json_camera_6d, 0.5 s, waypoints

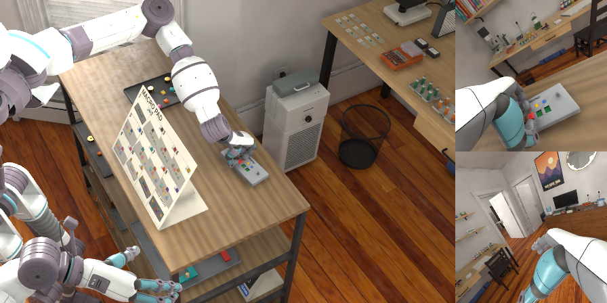R -168 269 1340, 59 -2 81, 69 53 -49, 119, tips 21 -14 152, 30 130 154, 6 130 155. L 45 37 2197, -7 69 72, -74 45 -50, 12, tips 24 -35 133, 26 -81 134, 9 -54 89. Base. Camera 1702, 2 -66 -75
{"right": {"position": [-0.168, 0.269, 1.340], "rotation": [0.419, -0.847, -0.326, 0.691, 0.531, -0.491], "gripper": 0.119, "thumb": [0.021, -0.014, 0.152], "index": [0.030, 0.130, 0.154], "middle": [0.006, 0.130, 0.155]}, "left": {"position": [0.045, 0.037, 2.197], "rotation": [0.665, 0.568, -0.486, -0.744, 0.446, -0.497], "gripper": 0.012, "thumb": [0.024, -0.035, 0.133], "index": [0.026, -0.081, 0.134], "middle": [0.009, -0.054, 0.089]}, "base": [0.000, 0.000, 0.000]}

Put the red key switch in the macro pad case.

{"right": {"position": [-0.167, 0.269, 1.340], "rotation": [0.420, -0.847, -0.325, 0.691, 0.531, -0.491], "gripper": 0.119, "thumb": [0.021, -0.014, 0.152], "index": [0.030, 0.130, 0.154], "middle": [0.006, 0.130, 0.155]}, "left": {"position": [0.046, 0.029, 2.189], "rotation": [0.664, 0.569, -0.485, -0.747, 0.480, -0.460], "gripper": 0.011, "thumb": [0.024, -0.036, 0.133], "index": [0.026, -0.082, 0.136], "middle": [0.009, -0.054, 0.092]}, "base": [0.000, 0.000, 0.000]}
